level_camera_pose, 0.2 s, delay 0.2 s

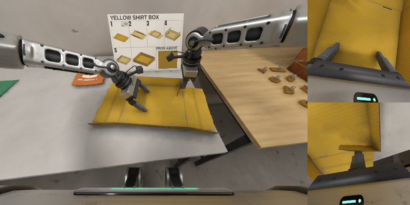R 147 346 382, 0 100 0, 9 0 100, 0. L -40 383 323, 61 79 -3, -6 0 -100, 110. Base. Head 0 52. Camera 401, 0 78 62, 100 0 0
R537586346500600500509500600000 L490596331561579497494500400110 B500500500 E500500

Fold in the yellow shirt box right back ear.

R531588348500600499508501600000 L490598331560580497496500400110
